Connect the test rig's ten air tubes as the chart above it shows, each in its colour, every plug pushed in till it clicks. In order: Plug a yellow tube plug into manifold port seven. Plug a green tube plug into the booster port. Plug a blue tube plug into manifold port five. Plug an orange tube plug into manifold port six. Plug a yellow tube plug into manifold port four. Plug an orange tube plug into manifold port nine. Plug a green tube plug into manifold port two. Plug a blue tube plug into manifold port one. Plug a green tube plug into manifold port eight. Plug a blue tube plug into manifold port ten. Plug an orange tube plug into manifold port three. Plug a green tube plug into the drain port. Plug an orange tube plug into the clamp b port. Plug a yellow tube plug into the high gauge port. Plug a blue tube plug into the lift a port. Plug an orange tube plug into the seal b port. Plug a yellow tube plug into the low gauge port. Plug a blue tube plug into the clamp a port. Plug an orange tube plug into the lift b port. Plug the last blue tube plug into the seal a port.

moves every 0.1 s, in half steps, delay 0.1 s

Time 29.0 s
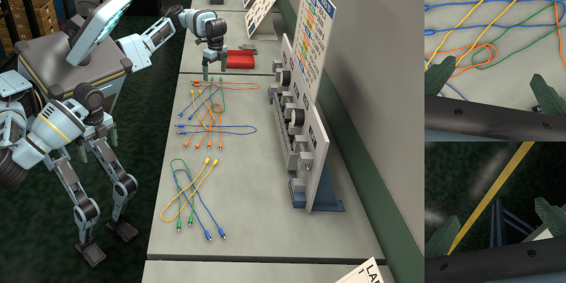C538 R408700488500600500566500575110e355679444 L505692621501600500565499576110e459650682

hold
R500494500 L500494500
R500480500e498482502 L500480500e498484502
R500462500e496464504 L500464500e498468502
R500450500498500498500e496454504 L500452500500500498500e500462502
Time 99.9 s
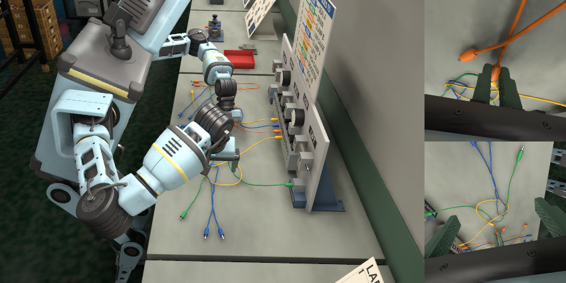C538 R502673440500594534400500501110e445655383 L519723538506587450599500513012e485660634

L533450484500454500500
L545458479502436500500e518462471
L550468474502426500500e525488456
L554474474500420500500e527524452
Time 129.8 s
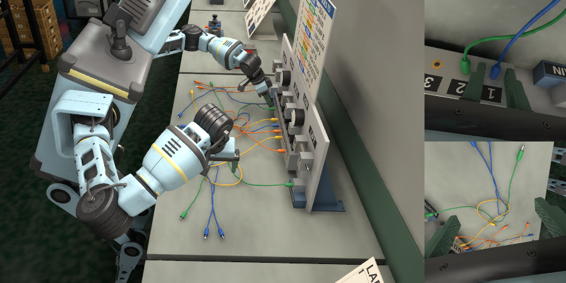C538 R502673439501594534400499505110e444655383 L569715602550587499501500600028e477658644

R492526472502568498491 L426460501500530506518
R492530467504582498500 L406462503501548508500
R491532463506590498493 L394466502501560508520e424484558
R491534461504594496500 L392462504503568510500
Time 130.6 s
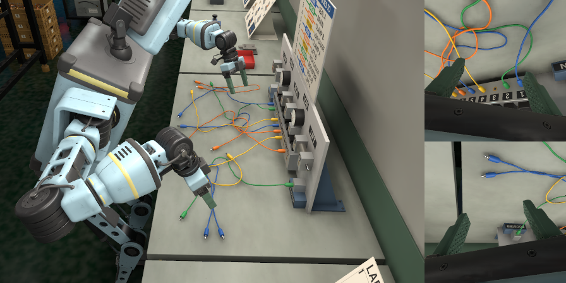C538 R499686424538592513467500595079e414651378 L531697603530591473568499573085e452653663

R485534455500594496493e496504500 L415418510504578506510
R485534453500594496500e506506498 L419424512504574504500
R481534453500594496492e518506499 L429434511504564502504
R479534455498596496500 L446452508504548502500
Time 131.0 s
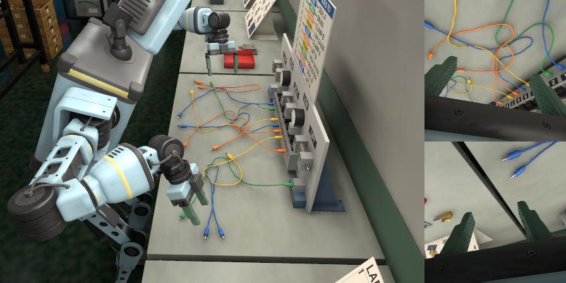C538 R495694414539591484537500593064e412651379 L512680606509593465597499525106e445649666

R477536456498596496492 L466468506502530502500
R477536458496594496500 L486484503500516502500
R475536460496594498493
R473534462496594500500 L500500500
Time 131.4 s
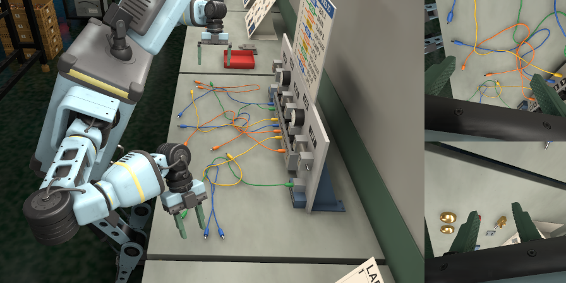C538 R490701404521589459589500546048e419654378 L504672607500594465600500499110e444648666

R471534462496594500494
R473532466496588500500
R476528472496576500497
R483522481496556500500
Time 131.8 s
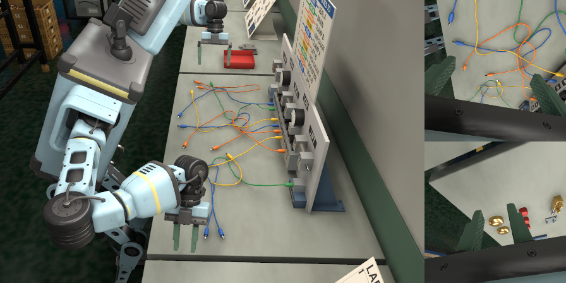C538 R484709396489587453598500478035e427658379 L504672607500594465600500499110e444648666

R489514489498536500500
R496506494498518500500
hold
hold
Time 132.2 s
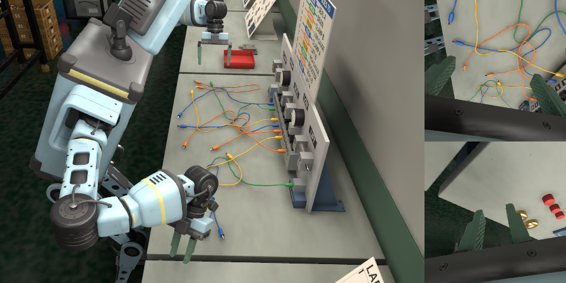C538 R481712393475586457586500449032e429660379 L504672607500594465600500499110e444648666

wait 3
L502500498
hold
L500500500
hold
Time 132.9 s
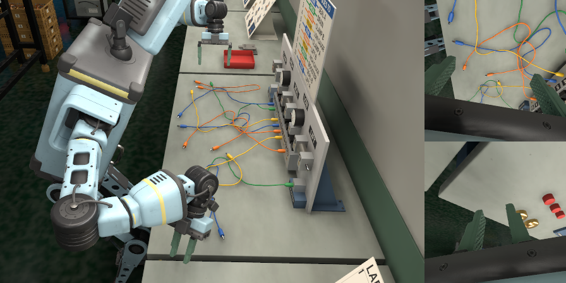C538 R481712393475586456586499449032e429660379 L504672607499594465600500499110e445648666

hold
B500501500
B500505500
B500510500
B500515500
B501519500
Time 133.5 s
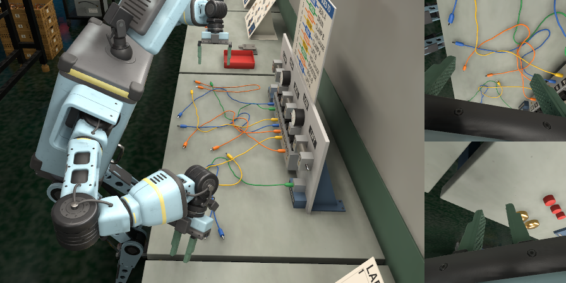C538 R481712395475586456586500449032e429660381 L504672608500594466600500499110e444648668

B501524500
B501528500
B500531500
B500533500
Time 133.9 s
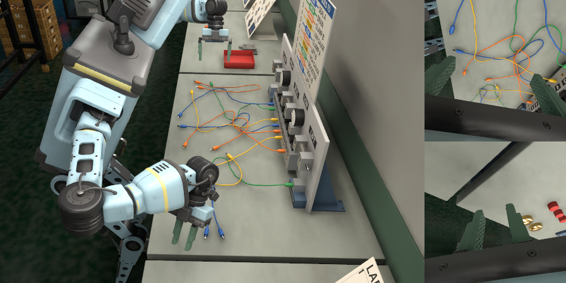C538 R482712405475586456586500449032e429660392 L504672619499594466600500499110e445648678

B501535500
B501536500
B501536500
B501536500
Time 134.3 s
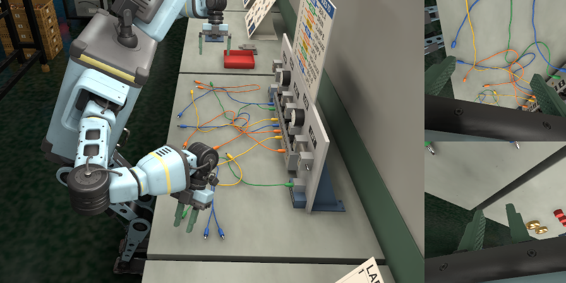C538 R482712421475586456586499449032e430660407 L505672634500594465600500499110e445648693

B501535500
B501533500
R500500500 B501531500
B501528500
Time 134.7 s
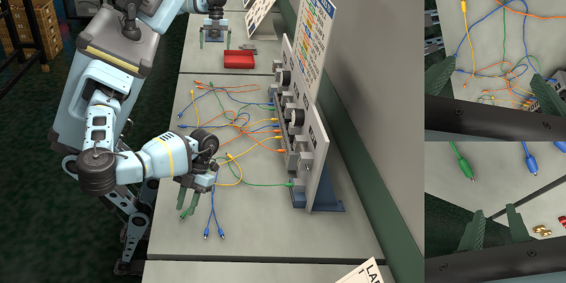C538 R482712436475586456586499449032e430660422 L505672650500594465600500499110e445648709

B500524500
B500520500
B500516500
B501511500
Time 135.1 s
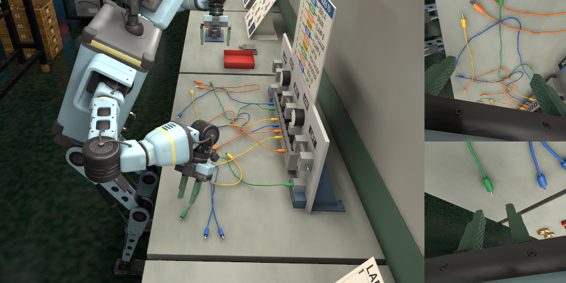C538 R482712447475586456586499449032e430660433 L505672661500594465600500499110e445648720

B501505500
hold
hold
hold
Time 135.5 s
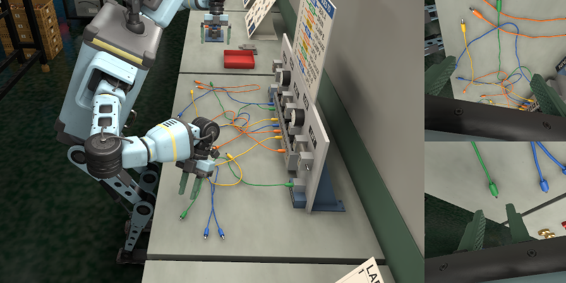C538 R483712450475586456586499450032e430660436 L506672664499594465600500499110e446648723

hold
hold
hold
hold
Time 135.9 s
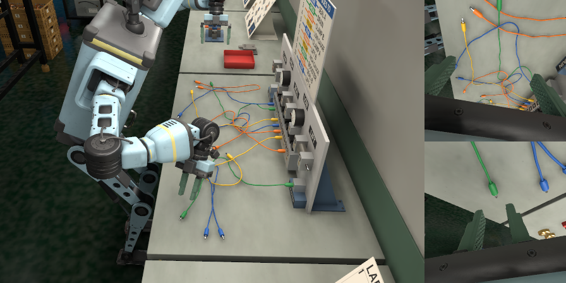C538 R483712450475586456586499449032e430660436 L505672663499594465600500499110e446648722

R498508496
R496518494500498500500
R493532488502494502500
R491542485502494500500
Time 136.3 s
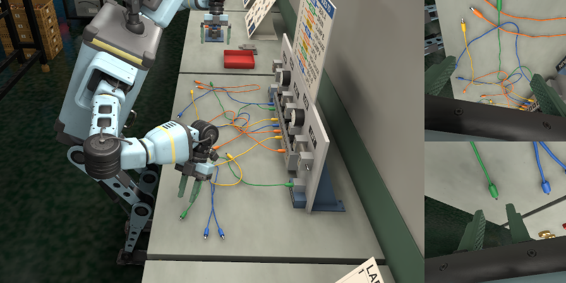C538 R482715449475586456587500451032e430660436 L505672663500594465600500499110e446648722

R491544483500494500500
R493542486
R496538494500498500500
R500532498
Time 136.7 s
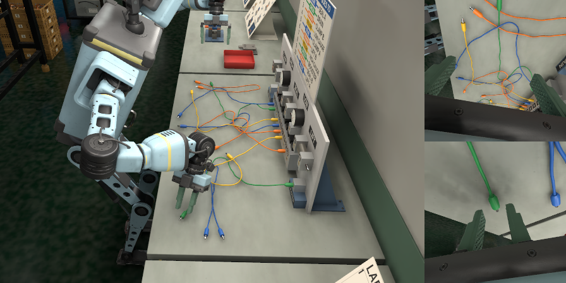C538 R480724446476586455589500454032e427660436 L505672663500594465600500499110e446648722

R500522500
R500512500500498498468
hold
R500502500500500500500
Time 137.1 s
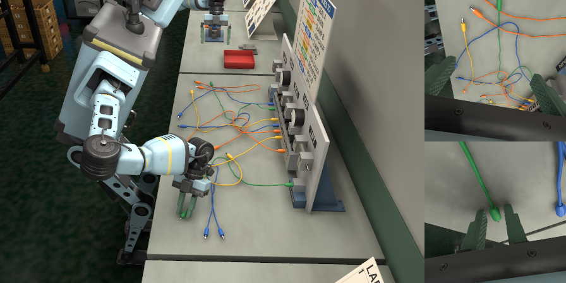C538 R480728446477586455589500455019e428661436 L505672663500594465600500499110e446648722

hold
R500498500
R504482504502498500500
R509462507500494500500
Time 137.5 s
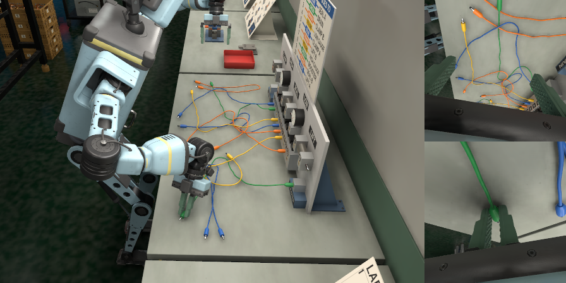C538 R480728446477587455589500455012e428661436 L505672663499594465600500499110e446648722

R517450517500484500500
R530448530500474500500
R551456546500458500500
R569466561500446500500
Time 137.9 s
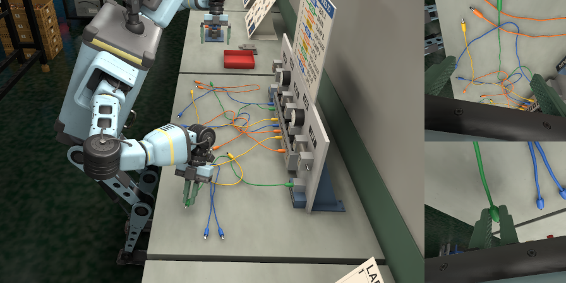C538 R486717451485587453595500469012e429660436 L505672663500594465600500499110e446648722

R580476577498436500500
R586482584498428498500e570524521
R588484588500426498500
R589484590502426500500
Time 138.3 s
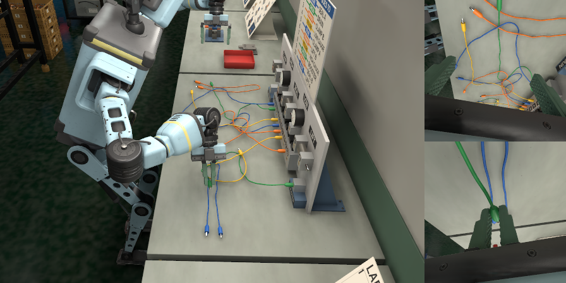C538 R503712467510586450598500519012e443666439 L505672663499594465600500499110e446648722

R589486592500424500500
R589486592500424498500
R587486594500426498500
R585486594500426500500e552502532
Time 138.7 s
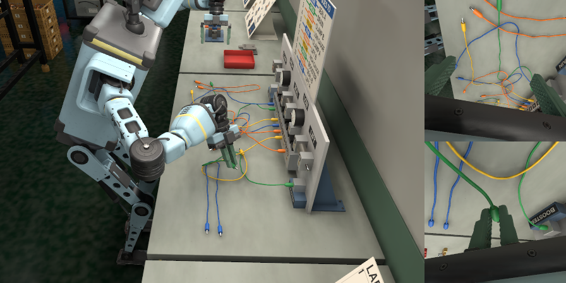C538 R523709488534587464572500569012e457670446 L505672663499594465600500499110e446648722

R585488590500430500500e548498531
R582492584502434500500
R579500573502444500500
R579506561502456498500
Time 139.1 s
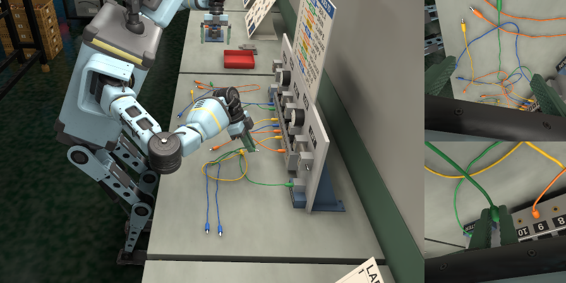C538 R542707507547587485529501596012e468671454 L505672663499594465600500499110e446648722

R574514547502468498500
R567518535500476500500
R554518526500482500500
R539514517500488500500
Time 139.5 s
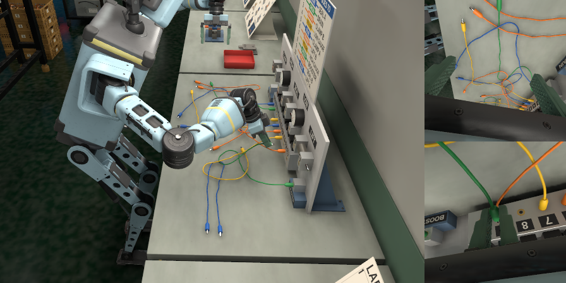C538 R557710516549587497505500600012e477673462 L505672663500594465600500499110e446648722

R523508508500494500500
R510504503
hold
R500500500502500500500
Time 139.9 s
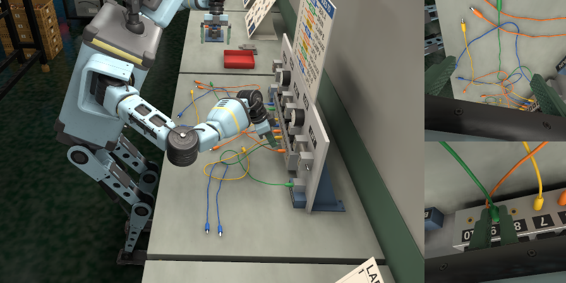C538 R562711518550587499501501600012e480674466 L505672663500594465600500499110e446648722

hold
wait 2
R500502500
R500504504e502494500
R502506506
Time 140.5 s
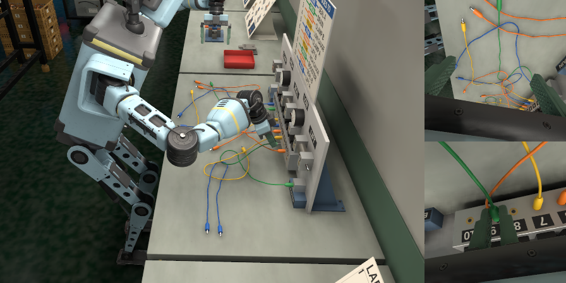C538 R562711518550587500501500600012e480674466 L505672663500594465600500499110e446648722

R503504508
R503506510
R503508510498500502500
R503506510
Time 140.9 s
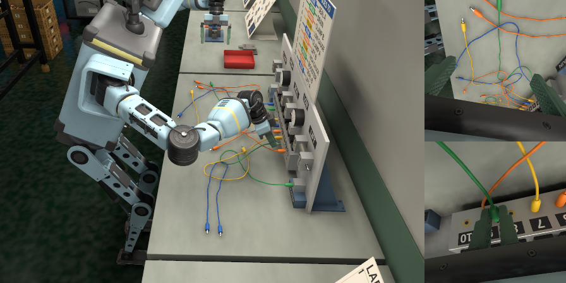C538 R562712520550587500501500600012e481673467 L505672663500594465600500499110e446648722

R505506508
R505506508
R503506510500500502500
R503506510
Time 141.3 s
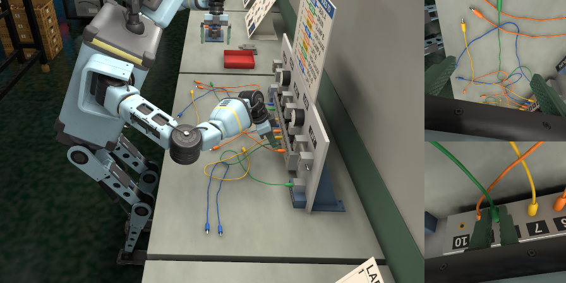C538 R563714522549587499501500600012e482674469 L505672663500594465600500499110e446648722

R503506508
R503508508
R503508508500500502500
R505506508
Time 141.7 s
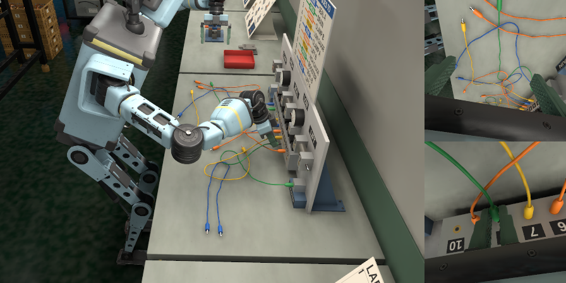C538 R564715524548588499501500600012e484675471 L505672663500594465600500499110e446648722

R505504508
R506502506
R510502501
R512500501
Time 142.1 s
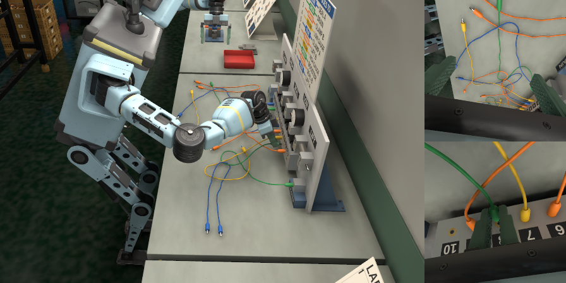C538 R565717525547588499501500600012e485675472 L505672663500594465600500499110e446648722

R512498501
R512498501
R512500499
R514500499
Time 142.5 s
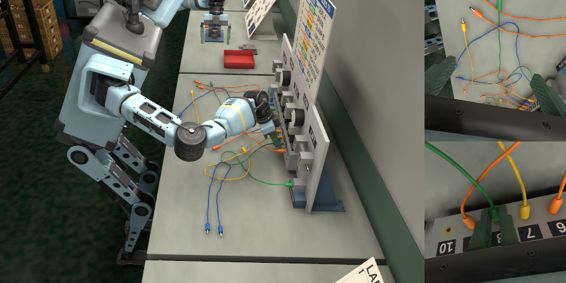C538 R567716525547588499501500600012e486675474 L505672663500594465600500499110e446648722

R516500499
R516500499
R520502499
R522502498
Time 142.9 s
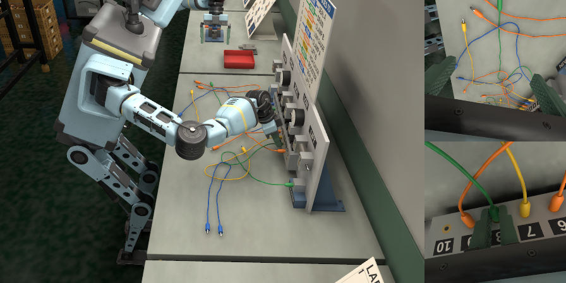C538 R568716525546589499501500600012e487675475 L505672663500594465600500499110e446648722

R520502499
R502502500500500500500
R504502500500500498500
R504502500
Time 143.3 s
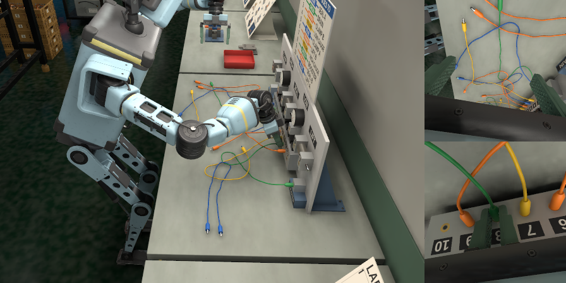C538 R569716525546589499501501600012e487675476 L505672663500594465600500499110e446648722

hold
hold
hold
R500500500502500498500
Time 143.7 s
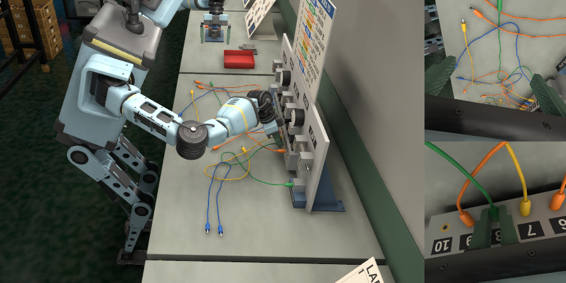C538 R569716525546589499501501600012e487675476 L505672663500594465600500499110e446648722

R498500498
R496500498
hold
hold
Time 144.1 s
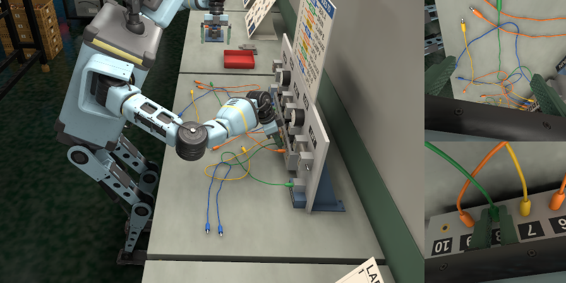C538 R569717525547588500501500600012e486675475 L506672663499594465600500499110e446648723

hold
hold
hold
hold
